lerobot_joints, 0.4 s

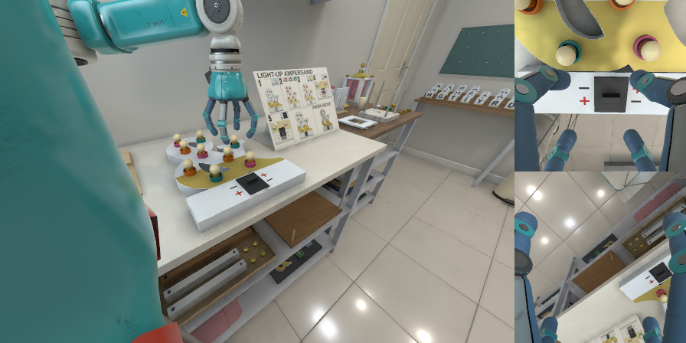R joints 99 16 -53 88 98 -109 5, 351 47 383, 0 0 -100, 0 100 0, 126, tips 0 -73 123, 72 0 123, 0 72 123, -72 0 123. L joints 13 76 -14 125 -102 97 83, 326 413 164, -1 0 -100, 75 67 0, 70, tips 0 42 123, 42 0 123, 0 -42 123, -41 0 123. Torso joints 526. Base. Head 52 34. Camera 131 69 318, 51 65 -57, 78 -62 0
{"right_j1.pos": 99.3, "right_j2.pos": 15.6, "right_j3.pos": -53.3, "right_j4.pos": 88.2, "right_j5.pos": 97.9, "right_j6.pos": -109.1, "right_j7.pos": 5.2, "right_grip.pos": 100, "right_thumb_x.pos": 0.0, "right_thumb_y.pos": -72.6, "right_thumb_z.pos": 123.2, "right_index_x.pos": 72.4, "right_index_y.pos": 0.0, "right_index_z.pos": 123.3, "right_middle_x.pos": 0.0, "right_middle_y.pos": 72.4, "right_middle_z.pos": 123.3, "right_ring_x.pos": -72.4, "right_ring_y.pos": 0.0, "right_ring_z.pos": 123.3, "left_j1.pos": 13.3, "left_j2.pos": 75.7, "left_j3.pos": -13.8, "left_j4.pos": 124.7, "left_j5.pos": -101.6, "left_j6.pos": 96.9, "left_j7.pos": 83.0, "left_grip.pos": 56, "left_thumb_x.pos": 0.0, "left_thumb_y.pos": 41.9, "left_thumb_z.pos": 123.3, "left_index_x.pos": 41.7, "left_index_y.pos": 0.0, "left_index_z.pos": 122.9, "left_middle_x.pos": 0.0, "left_middle_y.pos": -41.6, "left_middle_z.pos": 123.1, "left_ring_x.pos": -41.3, "left_ring_y.pos": 0.0, "left_ring_z.pos": 123.0, "t1.pos": 525.8, "forward.pos": 0.0, "left.pos": 0.0, "turn_left.pos": 0.0, "pan.pos": 51.6, "tilt.pos": 34.4}

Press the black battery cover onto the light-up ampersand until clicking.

{"done": true}
